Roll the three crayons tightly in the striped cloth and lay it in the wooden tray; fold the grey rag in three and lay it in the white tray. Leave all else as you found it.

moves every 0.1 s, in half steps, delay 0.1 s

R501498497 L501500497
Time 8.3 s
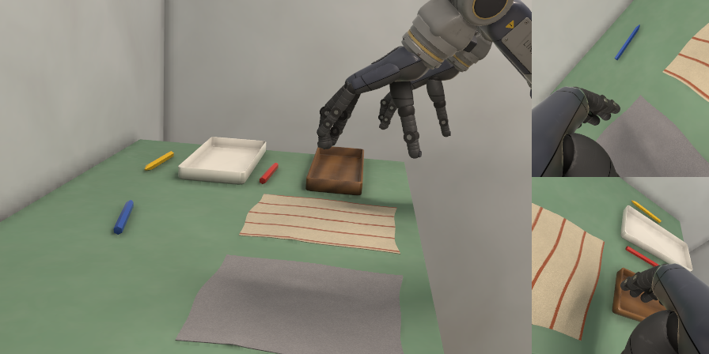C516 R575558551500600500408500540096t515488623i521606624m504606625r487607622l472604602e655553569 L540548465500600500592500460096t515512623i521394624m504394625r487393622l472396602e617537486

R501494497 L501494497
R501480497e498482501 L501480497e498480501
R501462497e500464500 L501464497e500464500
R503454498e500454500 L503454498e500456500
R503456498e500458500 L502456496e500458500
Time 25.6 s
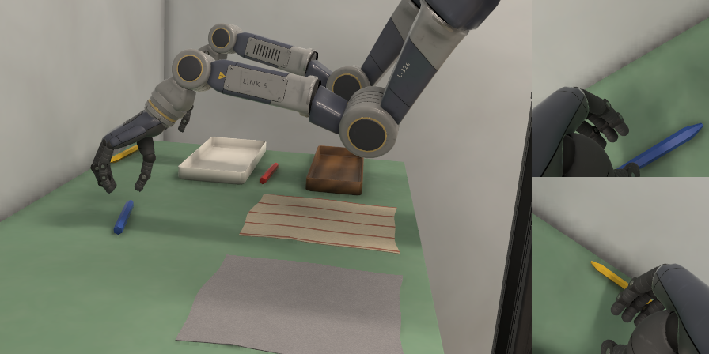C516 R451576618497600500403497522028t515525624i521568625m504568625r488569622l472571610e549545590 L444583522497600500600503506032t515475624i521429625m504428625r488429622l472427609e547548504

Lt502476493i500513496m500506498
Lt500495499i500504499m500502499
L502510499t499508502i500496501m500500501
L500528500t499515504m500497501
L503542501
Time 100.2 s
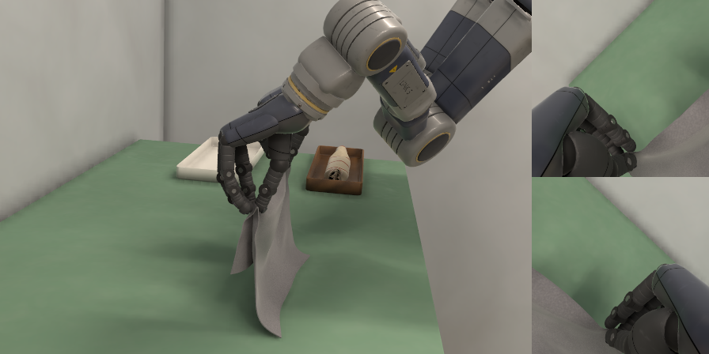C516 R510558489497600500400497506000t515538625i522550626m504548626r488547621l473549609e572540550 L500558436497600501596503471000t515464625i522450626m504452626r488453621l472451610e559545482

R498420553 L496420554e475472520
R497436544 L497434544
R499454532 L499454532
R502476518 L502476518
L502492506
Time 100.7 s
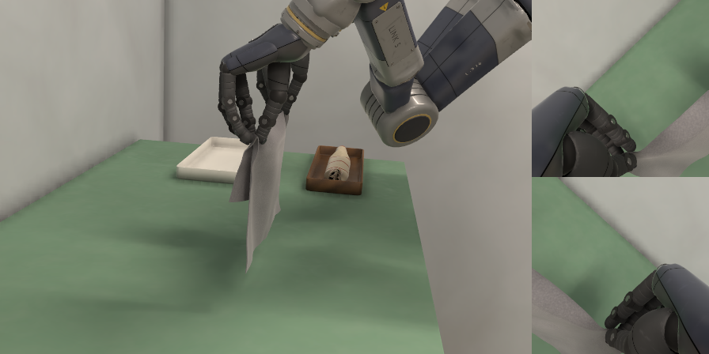C516 R509541500497600500400497506000t515538625i522550626m504548626r488547621l473549609e567538554 L499541448497600501596503471000t515464625i522450626m504452626r488453621l472451610e553539487

hold
hold
hold
R501498502
hold
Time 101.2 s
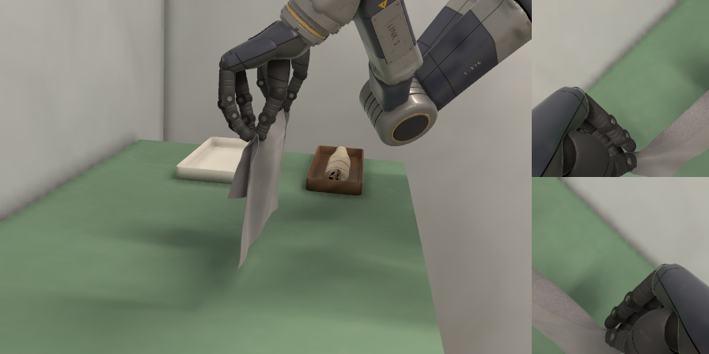C516 R509541500497600501400497506000t515538625i522550626m504548626r488547621l473549609e567537554 L499541448497600501596503471000t515464625i522450626m504452626r488453621l472451610e553538487

hold
B501498500
B503488499
B507474499
B511461499
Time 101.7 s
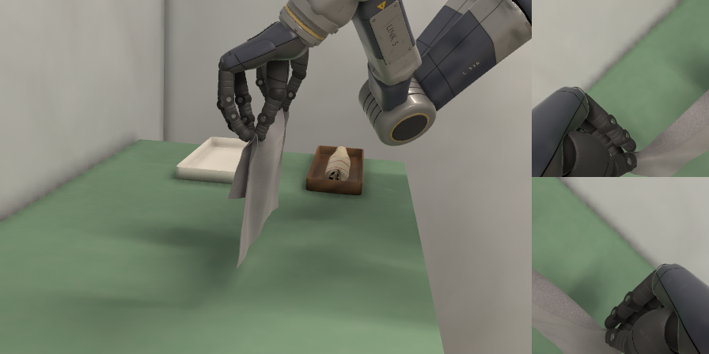C516 R508541501497600501400497506000t515538625i522550626m504548626r488547621l473549609e567537556 L499542449497600502596503471000t515464625i522450626m504452626r488453621l472451610e553538489

L501494516497500499500 B514451498
B515446497
B515446497
B514451498
B512460499
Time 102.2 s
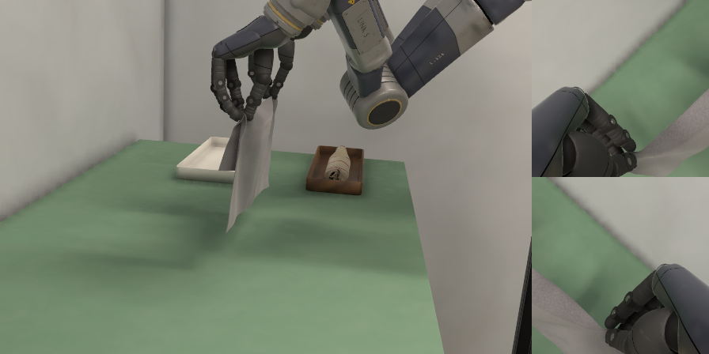C516 R504541531497600500400497507000t515538625i522550626m504548626r488547621l473549609e564537583 L494541479497600500595503470000t515464625i522450626m504452626r488453621l472451610e549538517

B508472499
B504487499
hold
hold
hold
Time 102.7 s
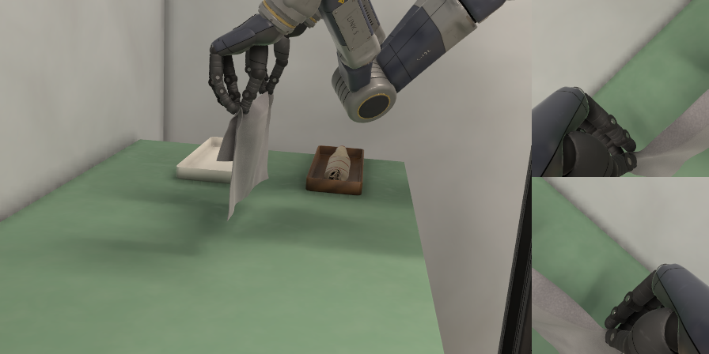C516 R503541544497600501400497507000t515538625i522550626m504548626r488547621l473549609e562537596 L493541492497600501595503470000t515464625i522450626m504452626r488453621l472451610e547538530

hold
hold
hold
hold
hold
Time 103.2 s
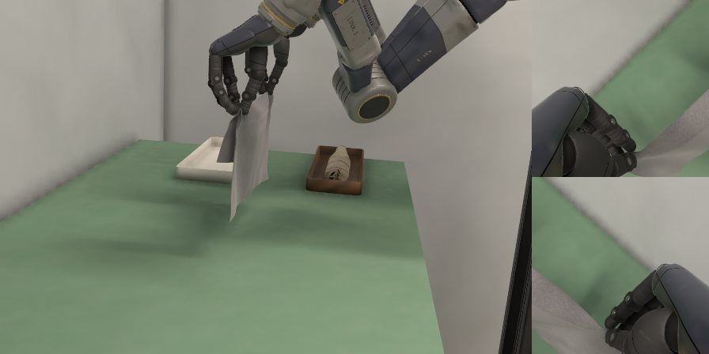C516 R503541544497600501400497507000t515538625i522550626m504548626r488547621l473549609e562537596 L492541492497600501595503469000t515464625i522450626m504452626r488453621l472451610e547538530

hold
hold
hold
hold
hold
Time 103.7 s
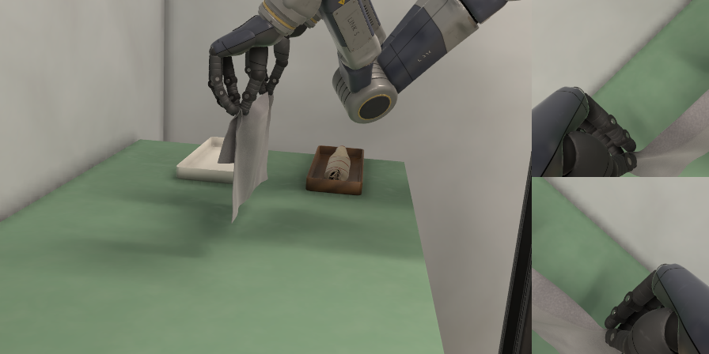C516 R503541543497600501400497507000t515538625i522550626m504548626r488547621l473549609e562537596 L493541491497600501595503470000t515464625i522450626m504452626r488453621l472451610e547538530

hold
hold
hold
hold
hold
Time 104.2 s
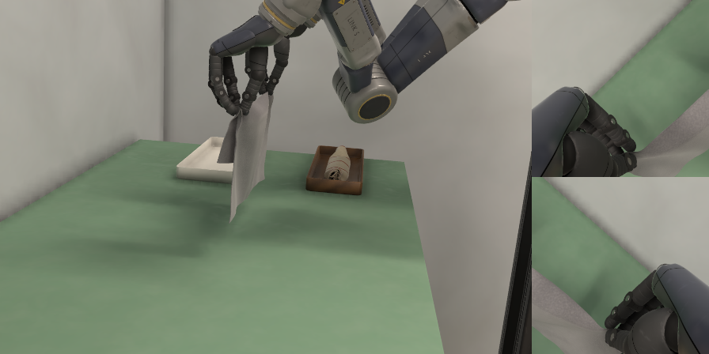C516 R503541543497600501400497507000t515538625i522550626m504548626r488547621l473549609e562537596 L493541491497600501595503470000t515464625i522450626m504452626r488453621l472451610e547538530

hold
hold
hold
hold
hold
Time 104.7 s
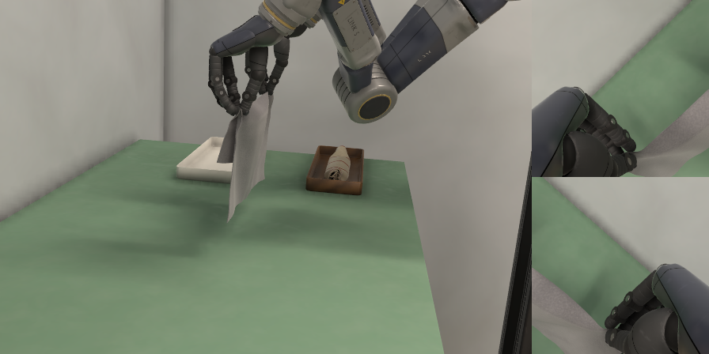C516 R503541543497600501400497507000t515538625i522550626m504548626r488547621l473549609e562537596 L493541491497600501595503470000t515464625i522450626m504452626r488453621l472451610e547538530

R501498528 L501498528
R497498556499500503500 L497498556499500503500
R495498586 L497496585
R493498606499498503500 L497496604499498503500
R493498613502498503500 L495498612500498504500e552514552
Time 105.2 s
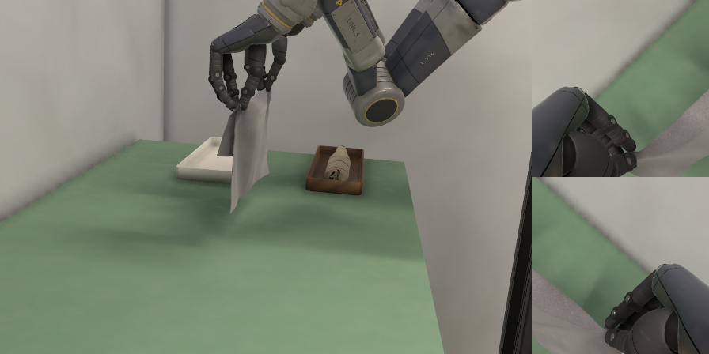C516 R501541557496600500400496507000t515538625i522550626m504548626r488547621l473549609e564541602 L491541505496600501595504470000t515464625i522450626m504452626r488453621l472451610e552540535

R492498611502498503500 L495498612
R492498611500500504500 L495498612502500503500
R492498611500500504500 L494496610500500504500
R492498611 L495496612500498504500
R493498613502498503500 L493498613500498504500e539500532
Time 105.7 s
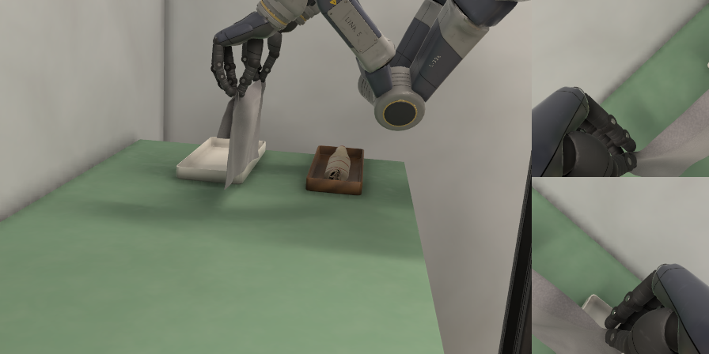C516 R499541587492600501400492506000t515538625i522550626m504548626r488547621l473549609e571548617 L489540535492600501595508471000t515464625i522450626m504452626r488453621l472451610e565544547

R492498611 L493498613502500503500e532494532
R492498611502500503500 L495498612502500503500e527492528
R490496612500500504500 L494498610500498504500e523492526
R492498611 L494498610500498504500e519488526
R491498610500500504500 L494496610502500506500e513484528
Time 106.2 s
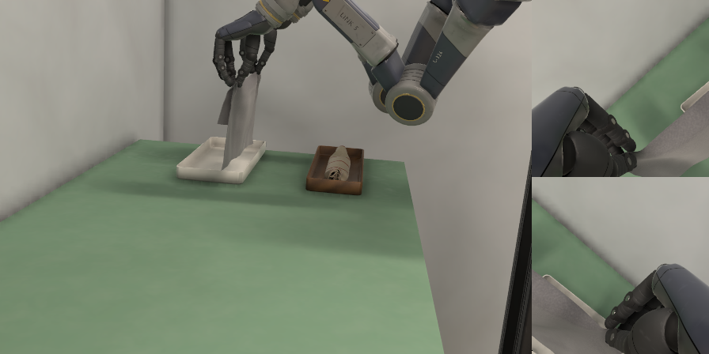C516 R496540619489599501401489504000t515538625i522550626m504548626r488547621l473549609e577551627 L487540566489599502595511472000t515464625i522450626m504452626r488453621l472451610e574543555

R491496610 L493496609
R493496609502498503500 L493498606500500504500
R493498601502498503500 L495498600500498504500
R495498579500500504500 L496498580502498503500
R498496553 L499498555502500503500
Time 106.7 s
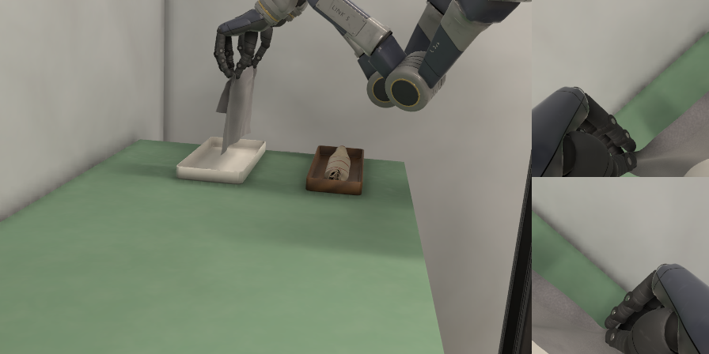C516 R493540648486599502401486503000t515538625i522550626m504548626r488547621l473549609e577549635 L485540596486599502595514473000t515464625i522450626m504452626r488453621l472451610e576537562

R500496526501500502500 L501498523
hold
hold
hold
hold
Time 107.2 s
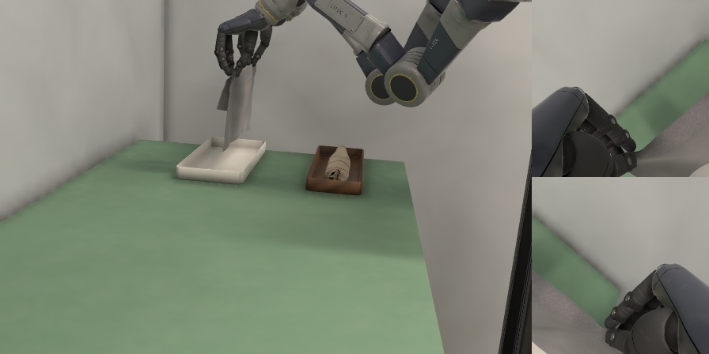C516 R493540653485599502401485503000t515538625i522550626m504548626r488547621l473549609e577548638 L485540601485599503595515473000t515464625i522450626m504452626r488453621l472451610e576536564

hold
R502498496
R501498494 L501498494
hold
hold
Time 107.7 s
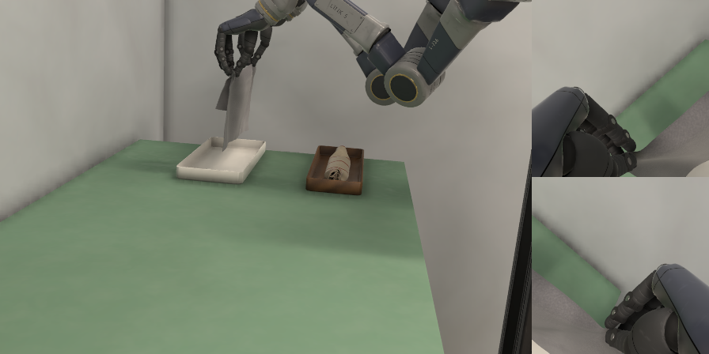C516 R493540653485599502401485503000t515538625i522550626m504548626r488547621l473549609e577548637 L485540601485599503595515473000t515464625i522450626m504452626r488453621l472451610e576536564

hold
hold
hold
hold
hold
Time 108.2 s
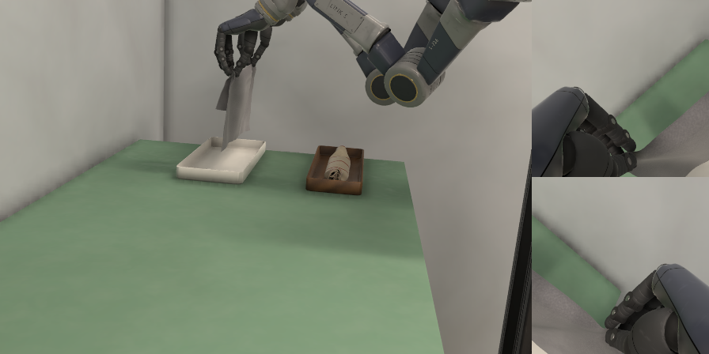C516 R493540653485599502401485503000t515538625i522550626m504548626r488547621l473549609e577548637 L485540600485599503595515473000t515464625i522450626m504452626r488453621l472451610e576536564

hold
hold
hold
hold
hold
R502520496 L502522496
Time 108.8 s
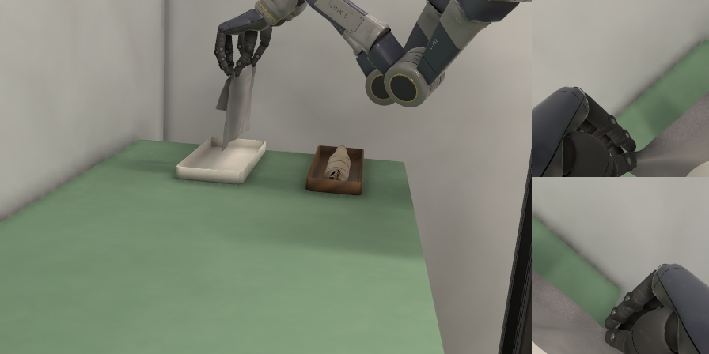C516 R493540653485599502401485503000t515538625i522550626m504548626r488547621l473549609e577548637 L485540600485599503595515473000t515464625i522450626m504452626r488453621l472451610e576536564

R501544497 L501544497
R497556499 L497556499
R491556501 L493558500e509514487
R479552501 L481554500
R468546501 L469546503
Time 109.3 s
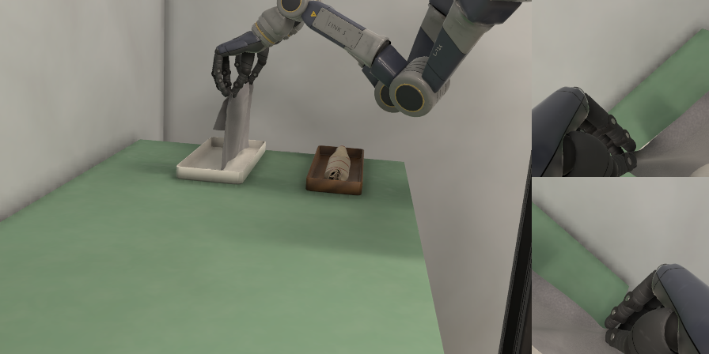C516 R491553653485599502401485503000t515538625i522550626m504548626r488547621l473549609e582552634 L483553601485599503595515473000t515464625i522450626m504452626r488453621l472451610e578540560

R462542503 L462542503
R460538504 L460540504
R460538504 L460538504
R463538505 L460538504
R463538505 L462538503
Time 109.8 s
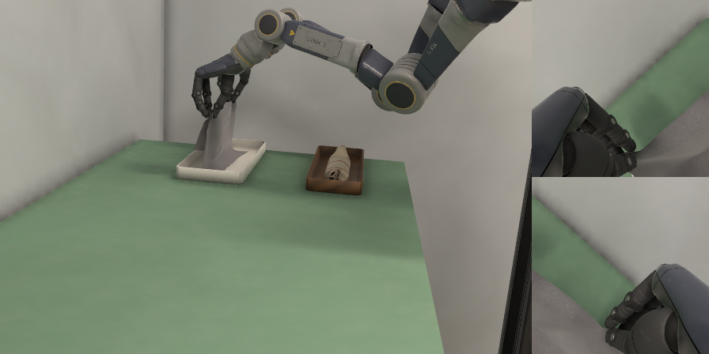C516 R480565655486599502401486503000t515538625i522550626m504548626r488547621l473549609e580551634 L472564603485599502595515473000t515464625i522450626m504452626r488453621l472451610e572538559

R462540503 L463540502
R472540501 L473538503
R488538500 L488538500
R517532497 L516532495
R544524491 L544526491
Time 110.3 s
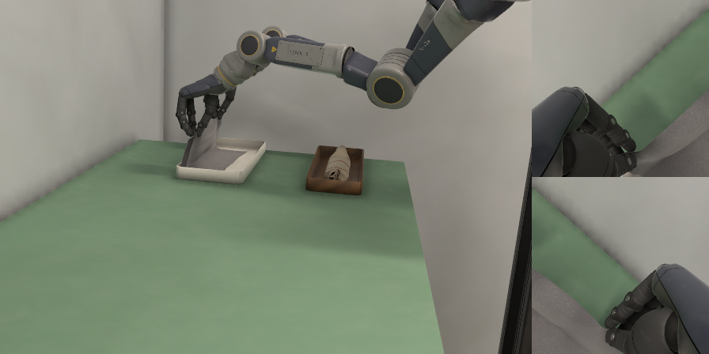C516 R473576656485599502401485503000t515538625i522550626m504548626r488547621l473549609e577549634 L465575604485599502595515473000t515464625i522450626m504452626r488453621l472451610e566536558

R556522491500500504500 L555524489502500503500
R553526490500500504500 L553528490500500504500
R547532492502500506500 L547534492500500507500
R541536493501500509500 L542534492501500509500
R536536494500500507500 L535534492502500506500
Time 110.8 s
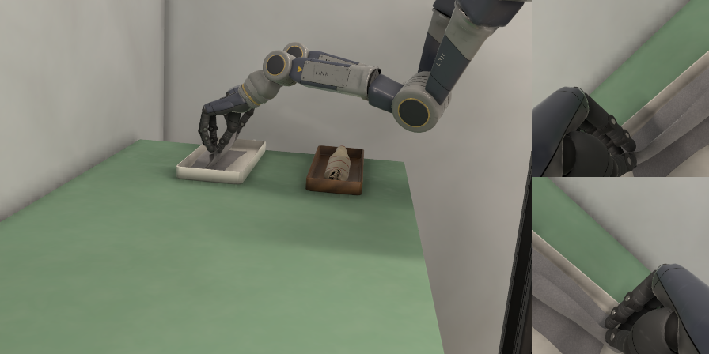C516 R485583654482598502402482503000t515538625i522550626m504548626r488547621l473549609e591556629 L477583602482598503594519473000t515464625i522450626m504452626r488453621l472451610e578546552

R529532494502500506500 L529532494502500506500e528516485
R522528493 L522530493
R517526497501500502500 L518526495501500502500
R511516498 L511516498
hold
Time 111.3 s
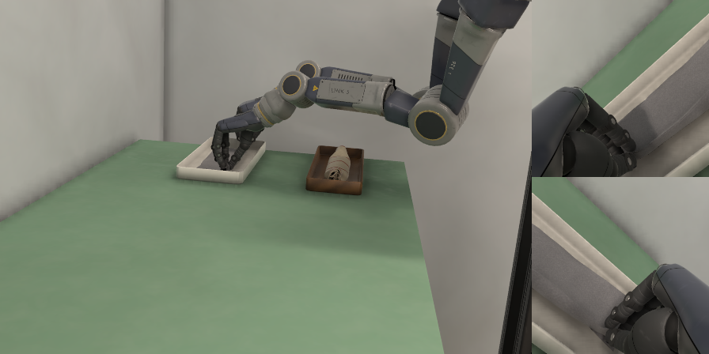C516 R492592653477597503403477503000t515538625i522550626m504548626r488547621l473549609e600559624 L484592600477597504593523473000t515464625i522450626m504452626r488453621l472451610e585551547

hold
L501498497
hold
hold
R501498497
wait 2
R499494498501500497500t501510496i499496498m500499498r500502501l499502500 L500496500499500498500t501488496i499505498m500502498r500498501l500499500
R497492499498500494500t501500499i499506501m500509500r499509501l498511501 L499494498498500494500t500499498i499495500m499492499r499491501l499493501
R497490499498500494500t500488500i499517501m500518500r499519501l497521501 L499490498500500493500t500510499i499484501m499484500r499481501l498479501
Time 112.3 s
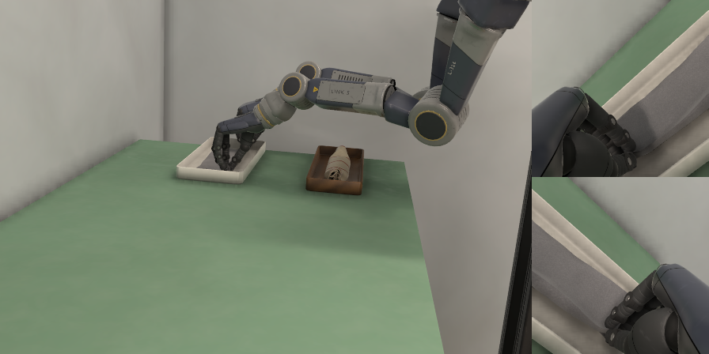C516 R492592653477597503403477503000t515538625i522550626m504548626r488547621l473549609e600559624 L484592601477597504594523473000t515464625i522450626m504452626r488453621l472451610e585551547

R499486498500500493500t500484500i499515499m500520500r500521500l499521500 L499486498500500493500t500514500i499481501m500482500r500479500l500479500
R501466497500500493500t500485500i500516499m500516499l501514499 L499468498498500494500t499514501i500483500m500485500l501487499
R505448497498500494500i500509499r501508499l502507499 L502450496498500494500i500492499m500491500r501491499l502494499
R516440499498500494500t500497500m500503500 L515440493500500493500m500495500l501496499
R531438500498500494500i500501500 L531436490500500493500r500498500
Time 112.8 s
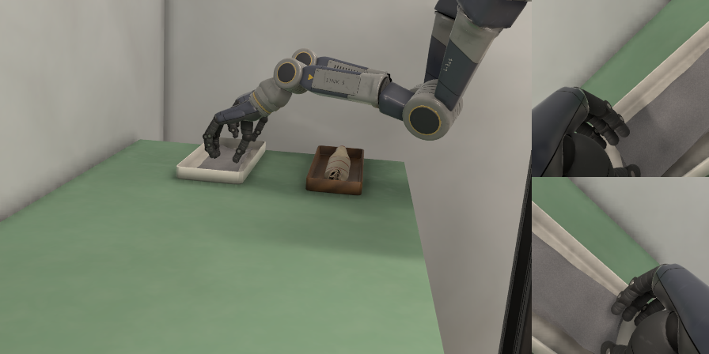C516 R492585653484599502401484503032t515523624i521570625m504571625r487571622l472573610e596558626 L483585600484599503595516473032t515477625i521429626m504431625r487430622l472429610e583549550

R557438500498500494500 L555438482498500494500
R579440502500500493500 L575440472498500494500t500499500
R588442501500500493500 L584442468498500494500
R584444502498500494500 L581446470
R567456501 L562458478500500496500
